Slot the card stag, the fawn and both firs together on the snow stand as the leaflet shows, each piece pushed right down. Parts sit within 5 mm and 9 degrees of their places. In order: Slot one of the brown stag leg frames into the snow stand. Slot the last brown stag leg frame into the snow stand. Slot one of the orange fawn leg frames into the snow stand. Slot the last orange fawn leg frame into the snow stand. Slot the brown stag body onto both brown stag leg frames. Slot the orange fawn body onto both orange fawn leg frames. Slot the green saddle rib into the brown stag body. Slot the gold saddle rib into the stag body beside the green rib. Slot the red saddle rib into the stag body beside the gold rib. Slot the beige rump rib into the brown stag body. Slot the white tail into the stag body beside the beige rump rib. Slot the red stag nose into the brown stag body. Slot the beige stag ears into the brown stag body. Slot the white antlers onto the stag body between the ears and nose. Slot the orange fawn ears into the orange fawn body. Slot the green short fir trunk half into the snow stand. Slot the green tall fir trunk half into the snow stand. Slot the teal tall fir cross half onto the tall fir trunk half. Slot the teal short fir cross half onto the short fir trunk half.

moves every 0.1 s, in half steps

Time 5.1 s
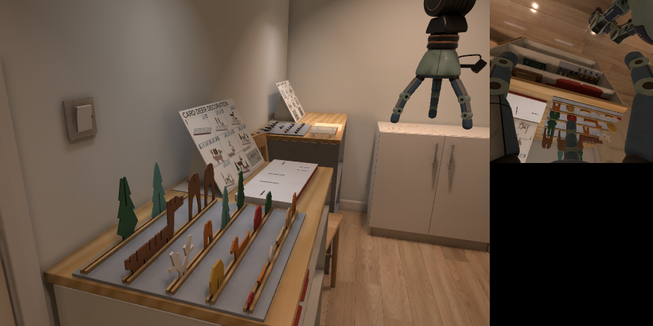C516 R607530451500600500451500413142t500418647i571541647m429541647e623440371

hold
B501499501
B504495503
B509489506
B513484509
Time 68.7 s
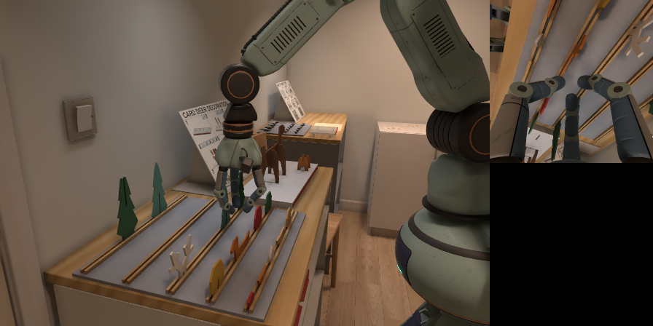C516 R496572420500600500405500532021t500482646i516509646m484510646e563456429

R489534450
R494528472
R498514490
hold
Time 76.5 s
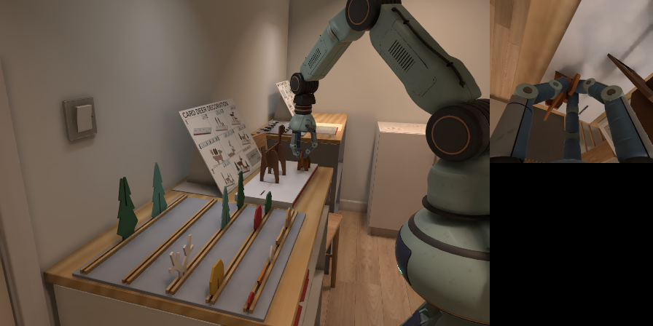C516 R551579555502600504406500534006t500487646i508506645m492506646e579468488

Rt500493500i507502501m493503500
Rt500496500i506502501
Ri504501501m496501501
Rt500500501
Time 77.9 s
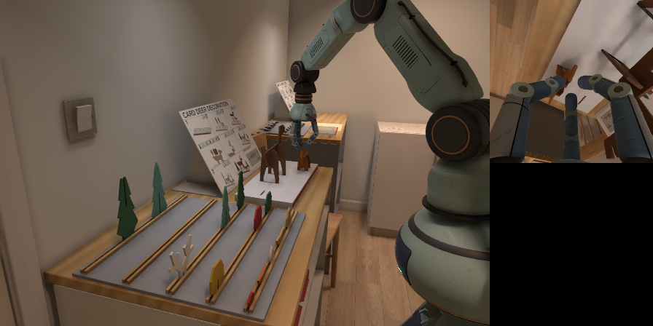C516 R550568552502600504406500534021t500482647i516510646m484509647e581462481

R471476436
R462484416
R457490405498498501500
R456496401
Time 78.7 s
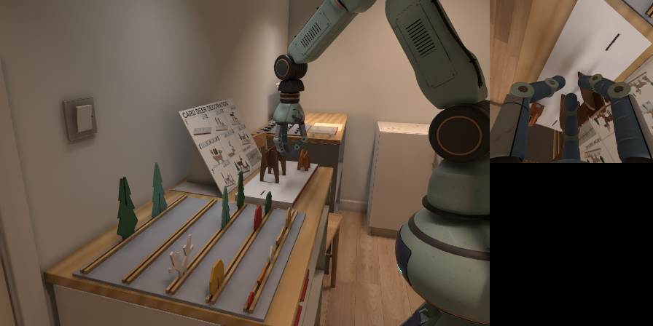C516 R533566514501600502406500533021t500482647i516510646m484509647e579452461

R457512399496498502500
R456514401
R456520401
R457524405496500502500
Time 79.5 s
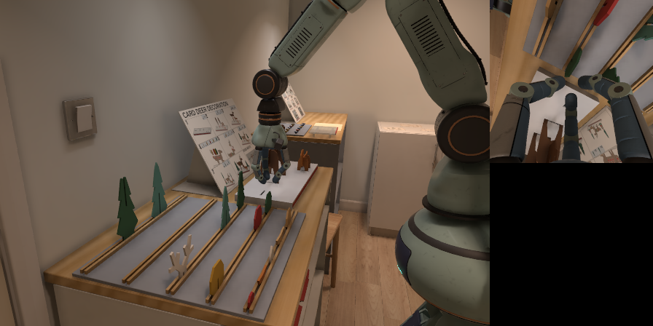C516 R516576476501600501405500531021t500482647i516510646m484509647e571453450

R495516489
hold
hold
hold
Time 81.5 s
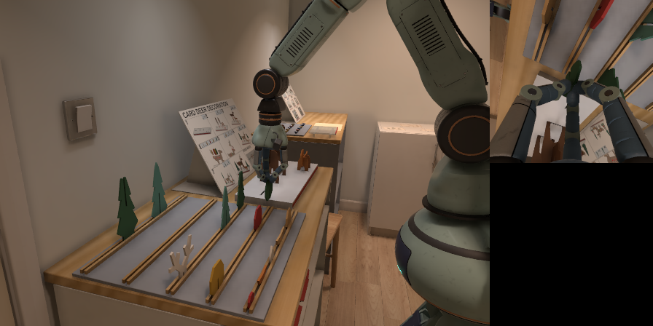C516 R517573476500600500408500539000t500492646i505505645m495505644e572452449

R503446527500530500500i468479466
R504452533500534500500
R505452541500538500500
R507458545500538500500
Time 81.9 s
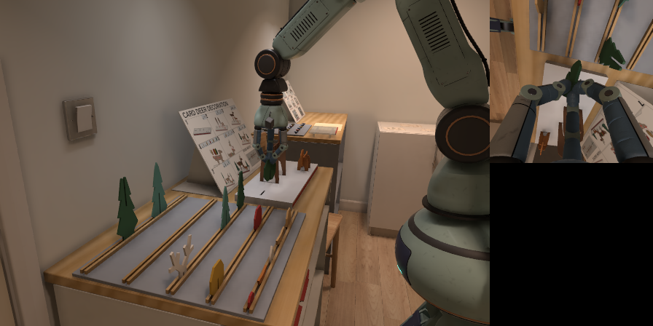C516 R518562484499600500421500562000t500492646i505505645m495505644e578449449

R507462550500538500500
R507466554499538498500
R508468556499538498500
R509472555500536500500
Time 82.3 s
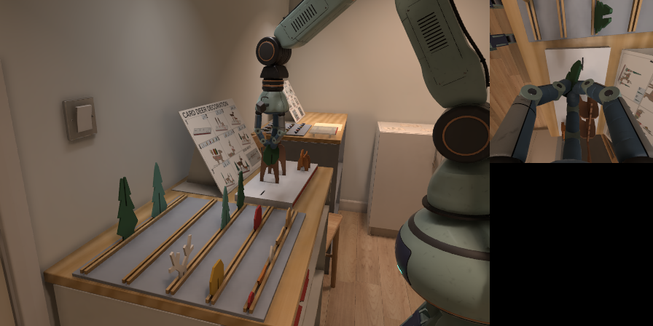C516 R519555496500600499443500582000t500492646i505505645m495505644e580449452

R510474557502538499500
R508478556502538499500
R507480560500538500500
R509482559500538500500
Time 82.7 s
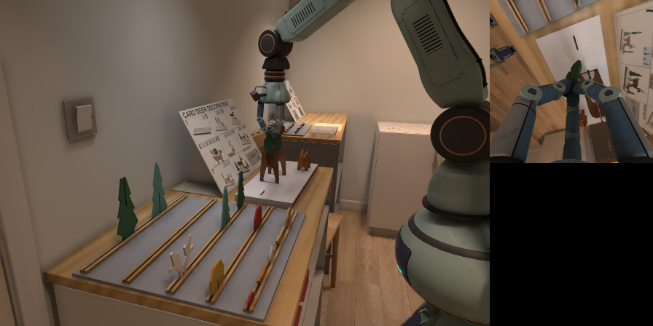C516 R522550509500600499469501595000t500492646i505505645m495505644e579450456

R509484559500538500500
R509486559502536499500
R511488563502538499500
R511490563500538500500
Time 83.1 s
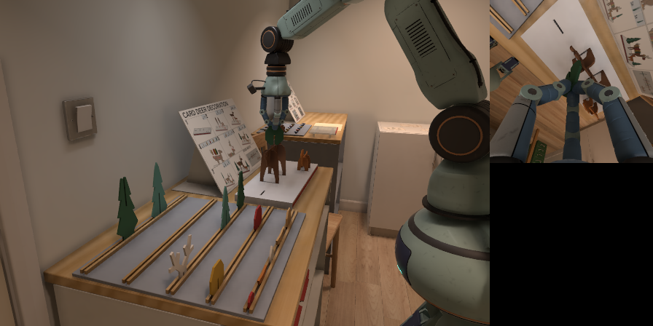C516 R524547522500600499497501600000t500492646i505505645m495505644e578453462

R511492563500538500500
R510496561502538499500
R509500559502536499500
R510506561502532499500
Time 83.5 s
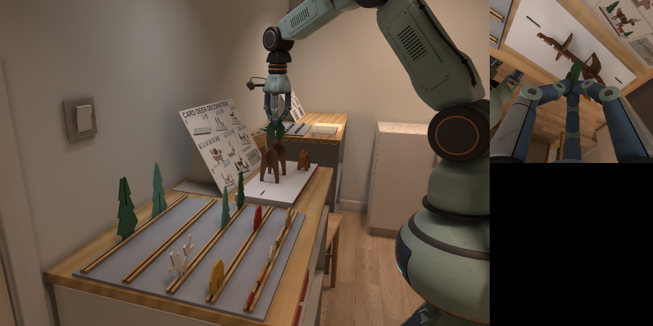C516 R526546536500600500525500597000t500492646i505505645m495505644e576457470

R508512558500526500500
R506518543501516502500
R503522525503508501500
R502514510
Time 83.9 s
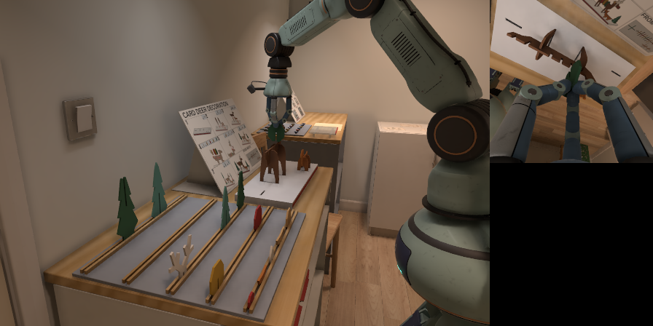C516 R527550544500600500536500593000t500492646i505505645m495505644e575462477

hold
hold
hold
R499506498499500498500
R499514498
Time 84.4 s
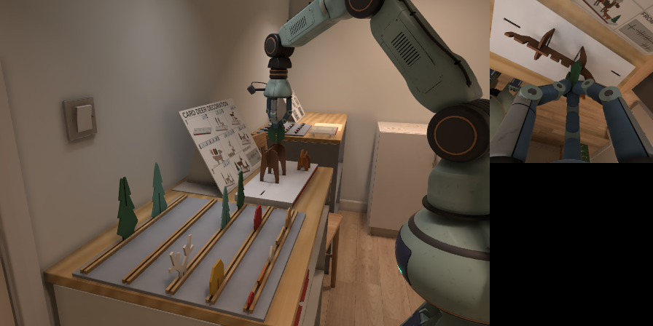C516 R527550544500600500536500593000t500492646i505505645m495505644e575462477

R497518499
R500520500
R500526500
R500528500
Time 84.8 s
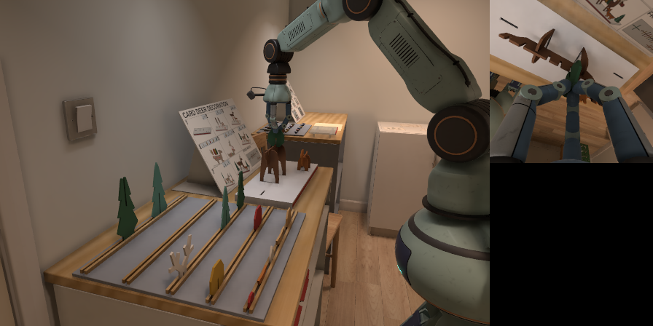C516 R527555544501600500536500593000t500492646i505505645m495505644e574464478

R500524500
R500520500
R500522500
R500524500
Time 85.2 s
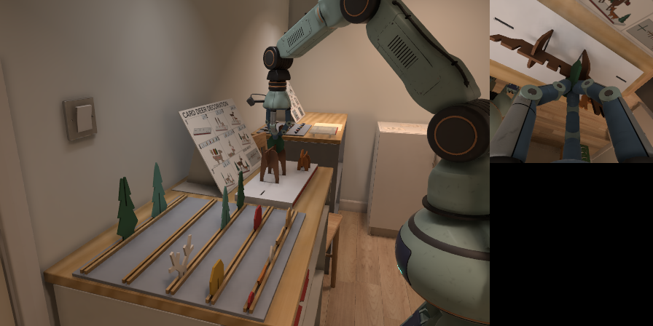C516 R527560544501600500536500593000t500492646i505505645m495505644e573465479

R500522500
R500518500
R500510500
hold
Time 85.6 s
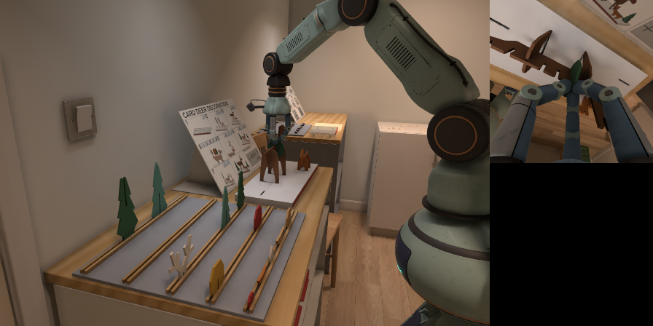C516 R527564544501600500536500593000t500492646i505505645m495505644e572466480

hold
Rt500524484i474483476m525483477
Rt500509496i490493494m510494494
Rt500499500i501500500m499500500
Rt500497500i502501500m497501500
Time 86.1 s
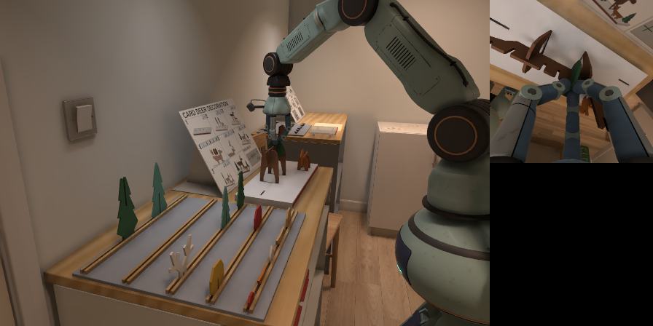C516 R527564544501600500536500593002t500490647i506506646m494506645e572466480

Rt500496499i504502499m496502499
Rt500493499i506503500m494502501
Rt500493500i507502501m493502502
Rt500496500
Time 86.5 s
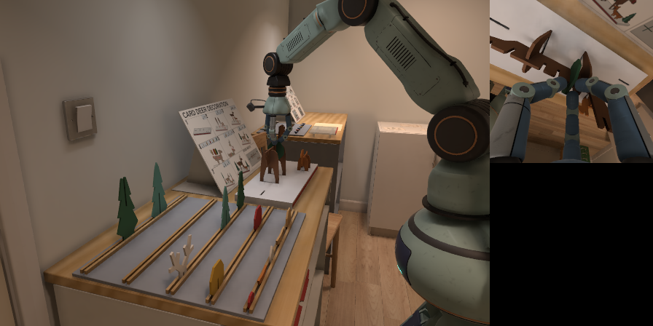C516 R527564544501600500536500593015t500483646i512509646m489508645e572466480

Rt500499501m496501501
hold
Ri501500500
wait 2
R500488500i501501500m499500500
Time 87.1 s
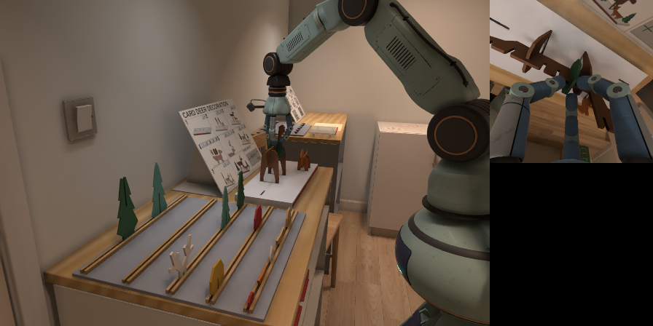C516 R527564544501600500536500593020t500482647i515509646m485509646e572466480

R500474496
R496470482
R489476461498498501500
R482484436498492501500
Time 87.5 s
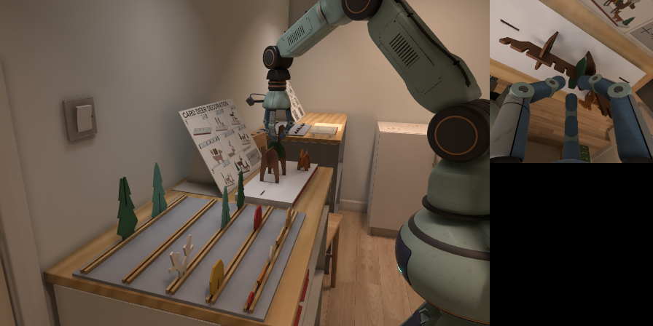C516 R526558539500600499535500594021t500482647i516509646m484509646e573463476

R478490416500484500500
R475494401500474500500
R474498393499468498500
R471500392499466498500
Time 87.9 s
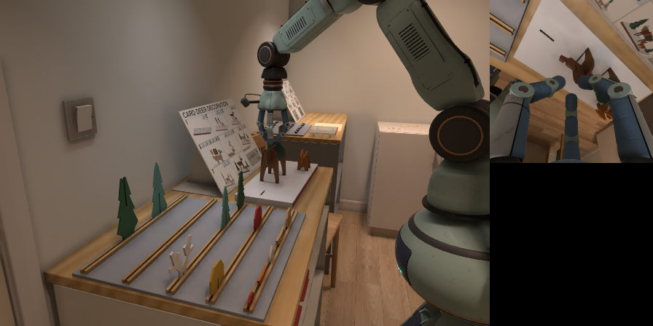C516 R520557516501600500515500599021t500482647i516510646m484509646e575454461

R472502394498466501500
R471504392498464501500
R473506391498464501500
R473508391498464501500
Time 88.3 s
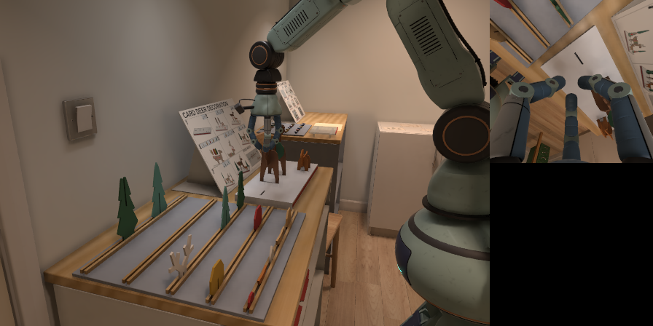C516 R515558495501600500491500600021t500482647i516510646m484509646e575451453

R471508392498464501500
R472508394498464501500
R474510393498464501500
R473510391498464501500
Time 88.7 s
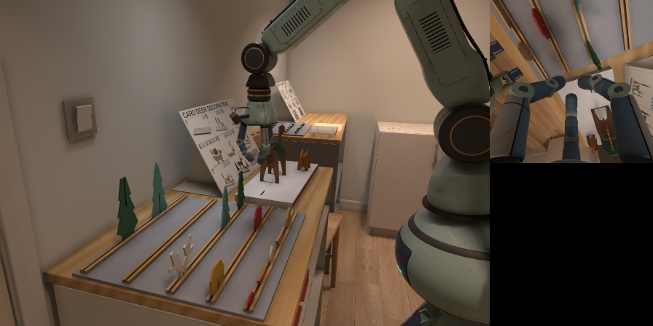C516 R508560468500600501460500592021t500482647i516510646m484509646e575450444

R472512394497466499500
R472512394497466499500
R472514394498464501500
R473514391498464501500
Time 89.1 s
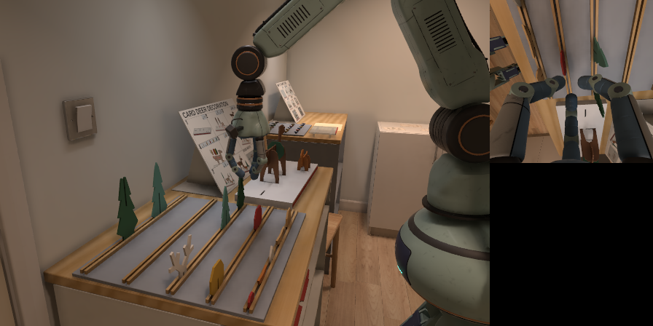C516 R503563448501600500440500580021t500482647i516510646m484509646e572451439

R474516393498466501500
R472516394498464501500
R473518396498464501500
R473518396498466501500
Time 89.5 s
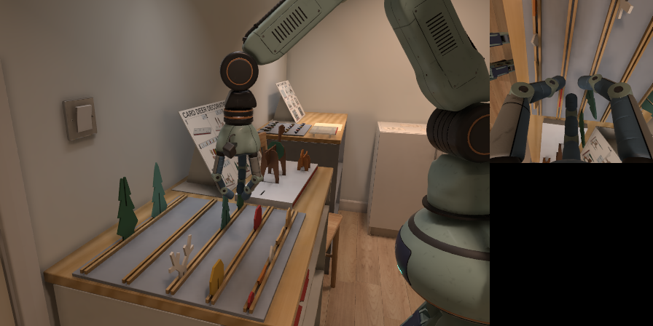C516 R497566424500600501420500561021t500482647i516510646m484509646e566454431

R474522393498466501500
R475524395498466501500
R476526397498468501500
R476528408498476501500
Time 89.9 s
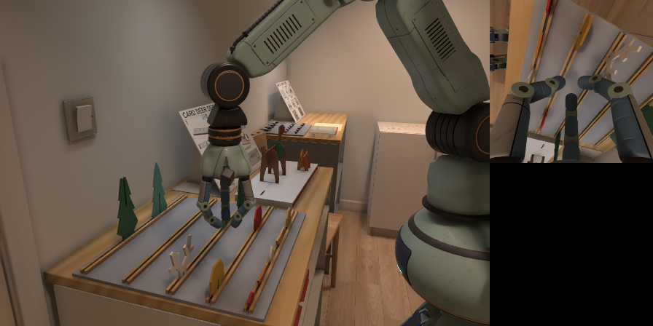C516 R491571401500600501408500539021t500482647i516510646m484509646e558460421

R480528421498484501500
R487526447
R493522470498498501500
R497514488
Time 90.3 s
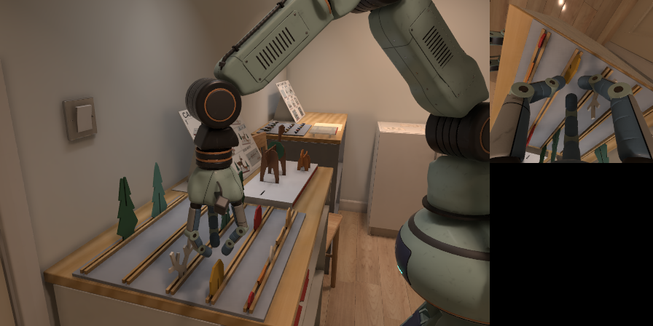C516 R488577389500600500405500532021t500482647i516510646m484509646e553465415

R499506498
hold
hold
R499508503
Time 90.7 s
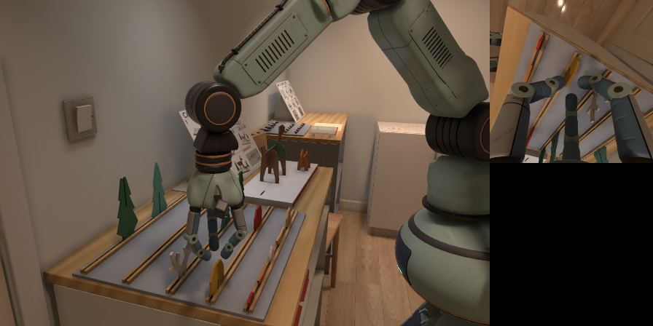C516 R488578388500600500405500532021t500482647i516510646m484509646e553466415

R498516505
R498522505
R499524503t500506499i496498500m504498500
R501522502
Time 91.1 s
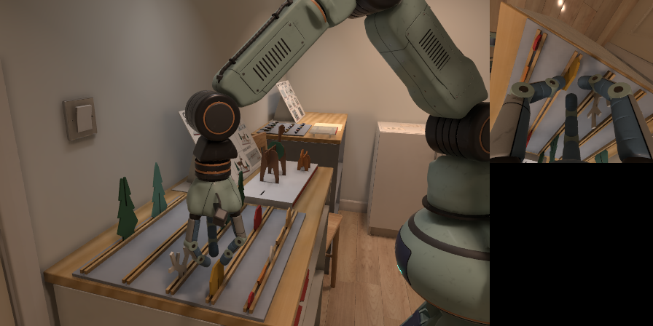C516 R487583389500600500405500532017t500485646i514509646m485508646e550468414

R501518502t500505500i496497500m504498500
R500510500t500504500i496497500m504498500
Rt500504500i496497500m504498500
Rt500501500i496497500m504497500
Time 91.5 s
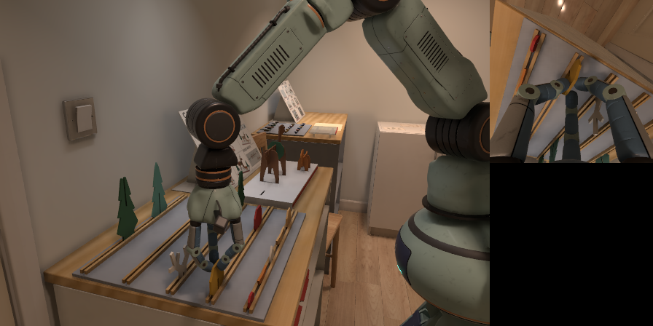C516 R487584389500600500405500532008t500489647i511506647m489507647e550468414

Rt500499500i501500500m504497500
Rm505496500
Ri501500499m505496499
Rt500514493i484490490m514491490
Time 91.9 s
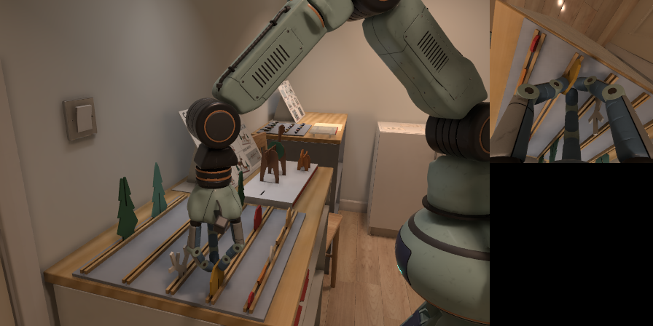C516 R487584389500600500405500532007t500487647i511506647m493505648e550468414

R500488500t500526484i470483477m526484476
R499472503t500533476i464479465m534479462
R503464516t500531478i466480467m533479465
R509464535500504500500t500530478i467480467m533480465
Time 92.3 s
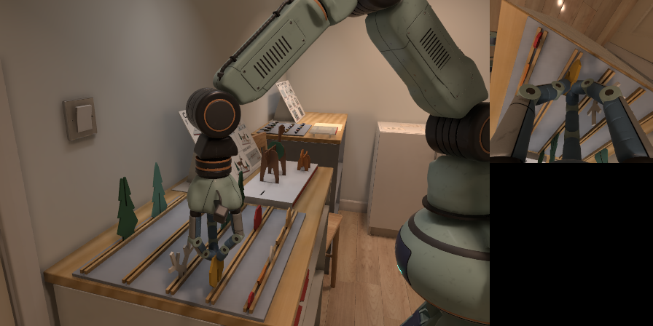C516 R488579391500600500405500532000t500491646i505504644m496504645e552466416

R515460559500510500500
R520460579500516500500
R522460593500526500500
R523464599501532497500
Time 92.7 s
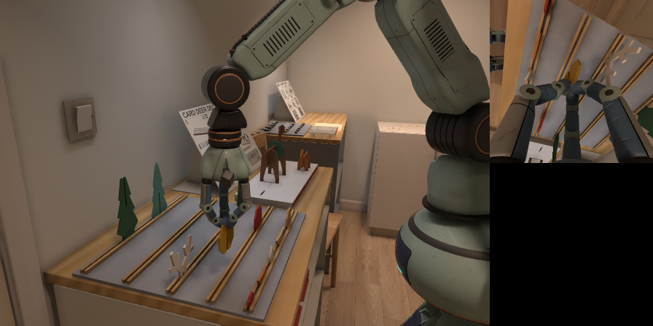C516 R492571407499600499410500544000t500491646i505504644m496504645e560458424

R524466601501534497500
R525468600502536499500
R526468602502536499500
R525470600502534499500
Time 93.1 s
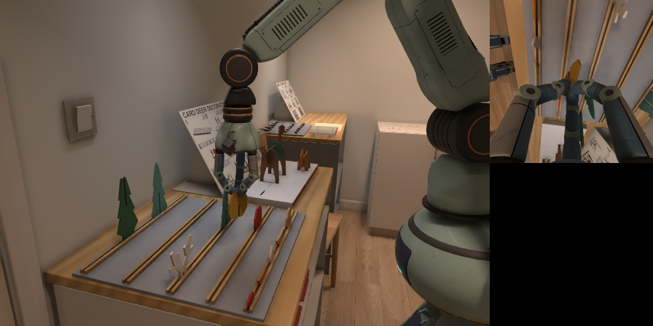C516 R497564429500600499425500566000t500491646i505504644m496504645e568452433

R525470605502536499500
R525472605502536499500
R523474601502536499500
R524476603502536499500
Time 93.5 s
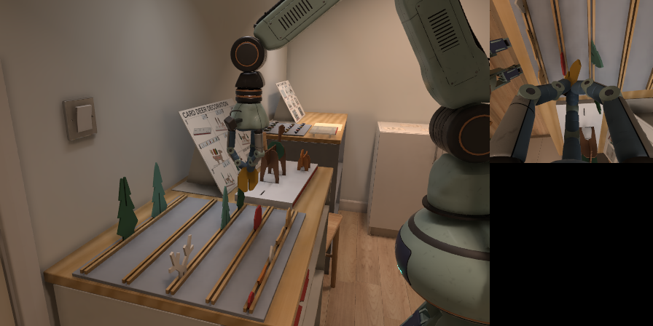C516 R503557452500600499446500584000t500491646i505504644m496504645e575449440

R524478603502534499500
R526478602502534499500
R525476605502536499500
R526478602502534499500
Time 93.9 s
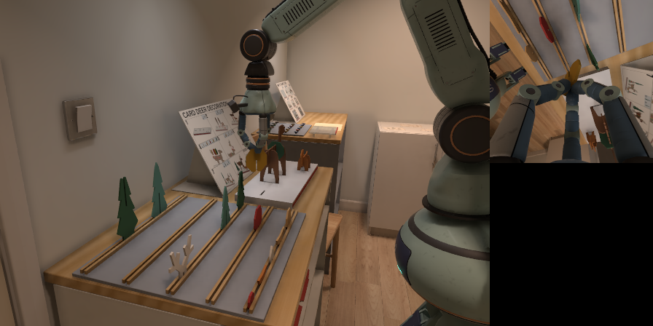C516 R509552475500600499470501595000t500491646i505504644m496504645e578448445

R525482605502534499500
R525482605501536497500
R524484603502536499500
R526486602502534499500
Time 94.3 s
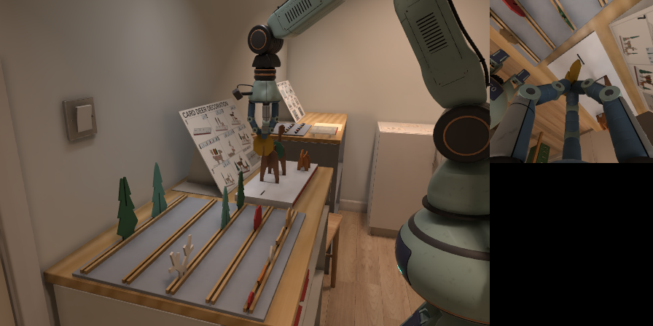C516 R514548497500600499497501600000t500491646i505504644m496504645e578450453

R528486606502534499500
R526490607502536499500
R526494607502534499500
R526498602502530499500
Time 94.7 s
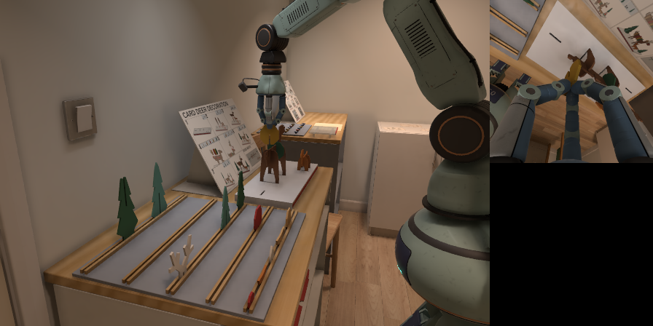C516 R520546521500600499523501597000t500491646i505504644m496504645e577454463

R523506590502522499500
R519514577502514499500
R512520552
R508522527501502502500
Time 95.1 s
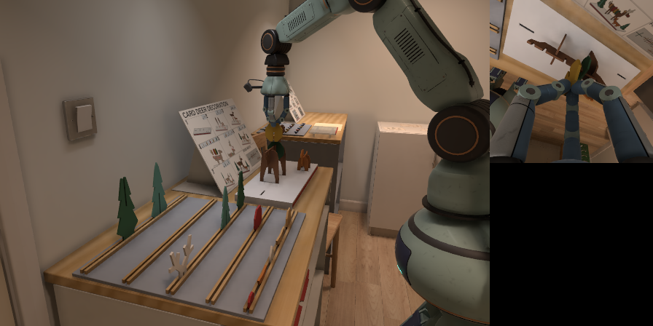C516 R525548537500600499535501594000t500491646i505504644m496504645e575460473

R504516509
hold
R497500499502500499500
hold
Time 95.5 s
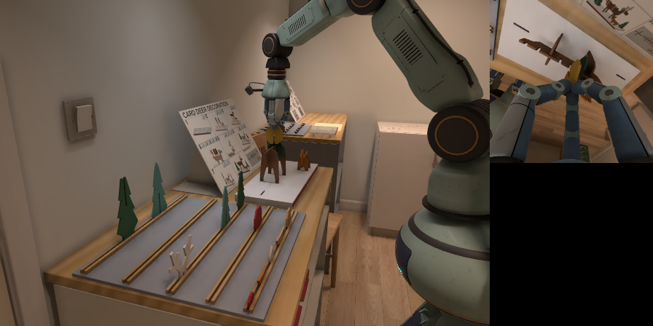C516 R525550539500600500535500594000t500491646i505504644m496504645e575461474

R500500500
hold
R503504501501502502500
R504508500
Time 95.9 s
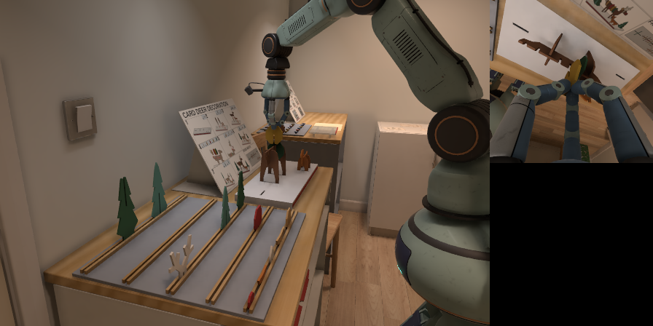C516 R525550539500600500536500593000t500491646i505504644m496504645e575460474

R504514498501502502500
R502518499
R500524500
R498526501
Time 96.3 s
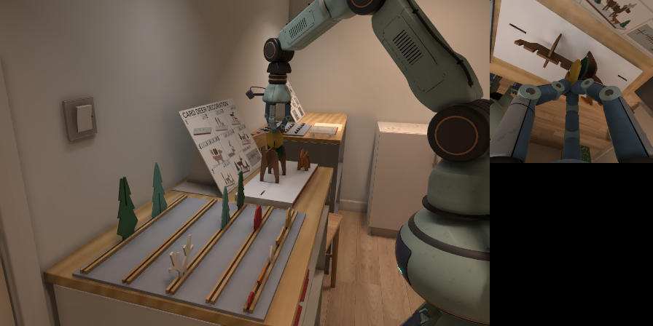C516 R526554539499600501536500593000t500491646i505504644m496504645e575461474

R499526498
R501524497
R500524500
R500522500
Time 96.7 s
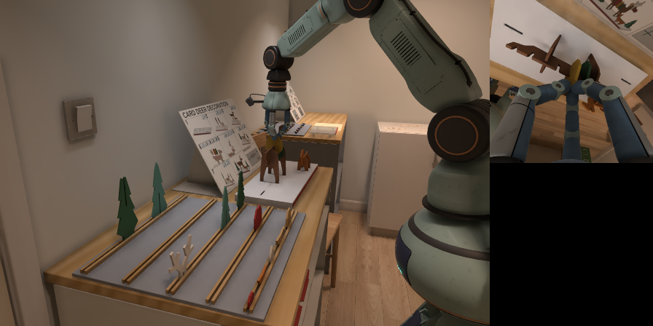C516 R526560539499600500536500593000t500491645i505504644m496504645e573462476

R500522500
R500520500
R500512500
hold
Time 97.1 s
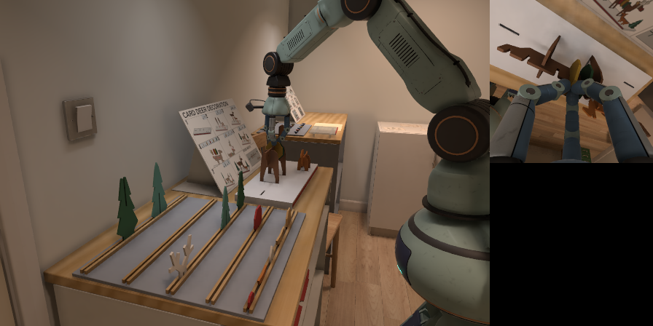C516 R525564539499600500536500593000t500491645i505504644m496504645e573463477

hold
hold
Rt500516491i481488486m519488485
Rt500500501i499500500m501500500
Rt500498500i502501500m498501500
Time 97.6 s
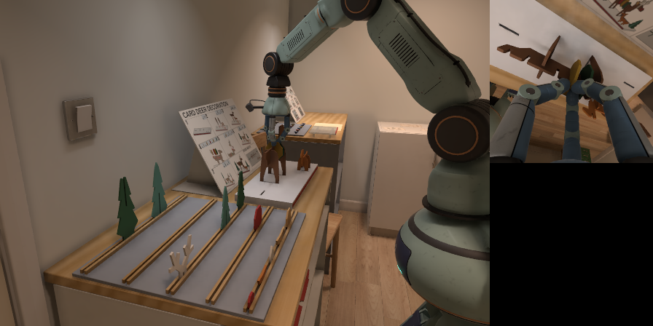C516 R525564539499600501536500593002t500489647i506505645m494505646e573463477

Rt500496500i503502500m497502500
Rt500497499
Rt500498499
Rt500500499i502500500m496502500
